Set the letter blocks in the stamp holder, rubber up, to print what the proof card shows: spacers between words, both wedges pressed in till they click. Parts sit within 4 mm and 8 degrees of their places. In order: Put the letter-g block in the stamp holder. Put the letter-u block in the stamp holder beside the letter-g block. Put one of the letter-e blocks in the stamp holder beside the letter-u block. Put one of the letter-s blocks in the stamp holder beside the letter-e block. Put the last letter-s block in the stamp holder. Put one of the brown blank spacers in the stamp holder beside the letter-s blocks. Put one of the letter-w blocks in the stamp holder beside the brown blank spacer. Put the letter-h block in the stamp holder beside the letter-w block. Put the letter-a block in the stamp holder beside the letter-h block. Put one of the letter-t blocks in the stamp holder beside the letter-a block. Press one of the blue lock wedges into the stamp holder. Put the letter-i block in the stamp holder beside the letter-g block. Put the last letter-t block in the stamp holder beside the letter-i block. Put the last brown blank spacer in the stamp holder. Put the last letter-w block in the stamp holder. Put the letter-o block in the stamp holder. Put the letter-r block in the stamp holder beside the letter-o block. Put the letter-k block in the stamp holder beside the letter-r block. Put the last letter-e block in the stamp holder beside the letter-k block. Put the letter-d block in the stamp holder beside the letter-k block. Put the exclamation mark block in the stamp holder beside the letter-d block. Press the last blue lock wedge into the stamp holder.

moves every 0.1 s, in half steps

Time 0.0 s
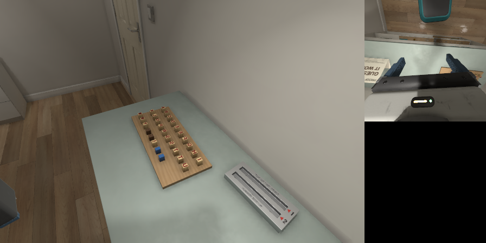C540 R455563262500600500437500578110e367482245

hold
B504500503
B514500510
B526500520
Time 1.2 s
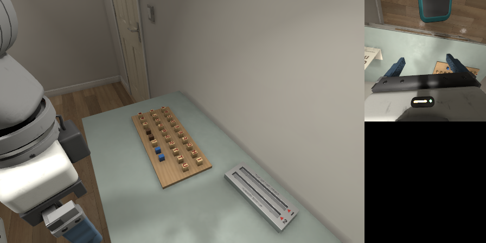C540 R465563279500600500432500573110e378482255

hold
hold
B501500499
B508500491
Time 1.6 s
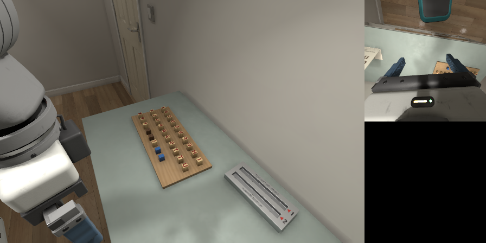C540 R465563279500600500432500573110e378482255

B519500476
R503502502 B530499457
B539497437
B543497425
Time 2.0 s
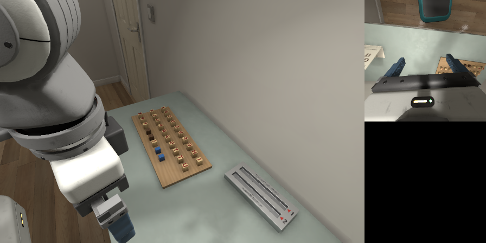C540 R477563281500600500437500578110e387483262

R501500498 B543496422
B539495425
B529495436
B517494456
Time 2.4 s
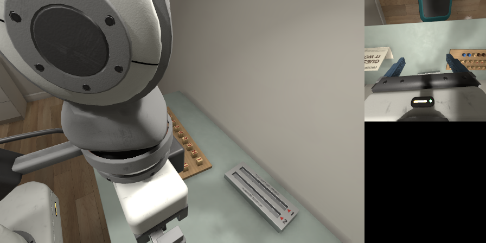C540 R491563275499600500449500586110e400482270

hold
R496498499
R499498502
hold
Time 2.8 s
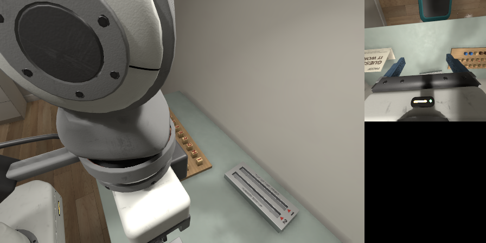C540 R491563274500600500451500587110e401482271

hold
hold
hold
hold
R503510518500516500460 B500500500
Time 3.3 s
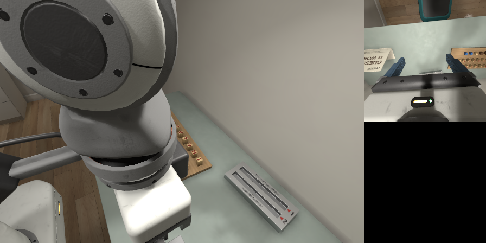C540 R492563275500600500451500587110e401482271

R507522540500534500460
R513536567500542500460
R516546584500542500460
R517552595502542501460
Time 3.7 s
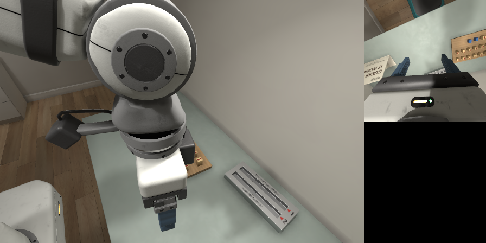C540 R494571289499600499478501598080e407483272

R517554600503542499460
R517554600503542499460
R517554600500542500466
R518554598500542500500
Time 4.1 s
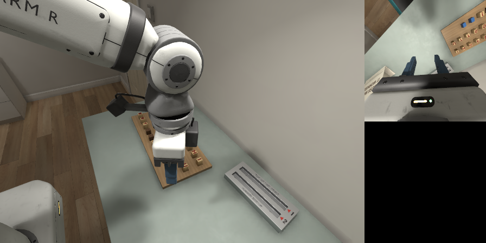C540 R498582309499600499508501600044e418484277

R518554598503542499500
R518554598503542499500
R517552600503542499500
R519554600502540501500
